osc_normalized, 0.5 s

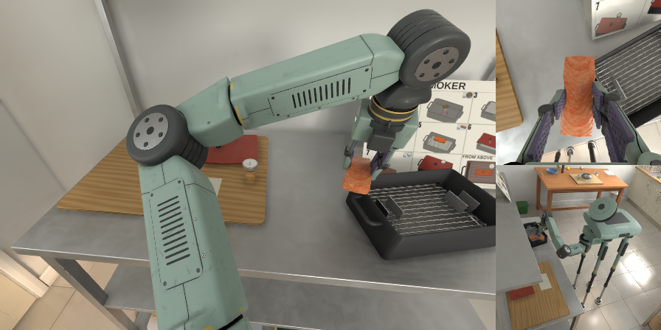R 637 -192 167, 29 -8 -95, -28 -96 0, 40. Base. Head 6 38. Camera 242 9 457, 78 8 -62, 11 -99 0

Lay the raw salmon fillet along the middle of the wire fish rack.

[-0.009, -0.347, -0.001, -0.001, 0.006, -0.566, 0.37, 0.000, 0.000, 0.000, 0.000, 0.000]
